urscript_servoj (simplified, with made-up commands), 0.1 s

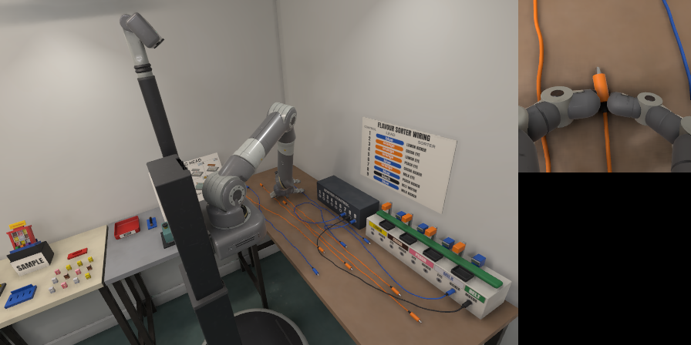R joints -20 62 16 108 -25 -32 78, 526 446 12, 28 64 -71, 96 -25 15, 6, tips 0 -16 157, 30 121 160, 0 13 159, -30 120 161. Torso joints 843. Base. Camera -148 -779 882, 36 82 -45, 88 -46 -14
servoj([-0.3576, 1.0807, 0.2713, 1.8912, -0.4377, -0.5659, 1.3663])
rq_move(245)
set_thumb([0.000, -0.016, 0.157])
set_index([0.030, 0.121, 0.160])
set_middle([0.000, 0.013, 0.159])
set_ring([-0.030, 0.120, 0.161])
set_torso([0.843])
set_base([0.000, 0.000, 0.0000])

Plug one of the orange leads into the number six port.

servoj([-0.3374, 1.1073, 0.2776, 1.9009, -0.4146, -0.6532, 1.3523])
rq_move(255)
set_thumb([0.000, -0.011, 0.155])
set_index([0.030, 0.113, 0.166])
set_middle([0.000, 0.004, 0.155])
set_ring([-0.030, 0.112, 0.167])
set_base([0.000, 0.000, 0.0001])
